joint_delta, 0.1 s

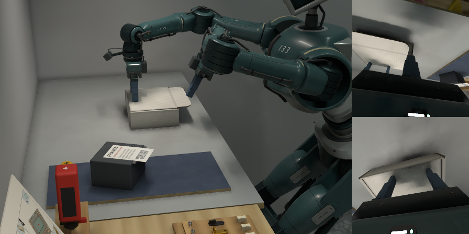R joints 103 15 -103 58 -74 88 35, 586 -110 873, 0 0 -100, 10 -99 0, 80. L joints 108 14 -92 115 81 -93 106, 402 -2 910, 45 5 -89, -11 99 0, 0. Torso joints 243. Base. Camera 495 1671 1505, -3 -93 -38, -100 3 -1

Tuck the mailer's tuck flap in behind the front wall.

R492501498501499492499499 L498409483415488509512501 B500500500
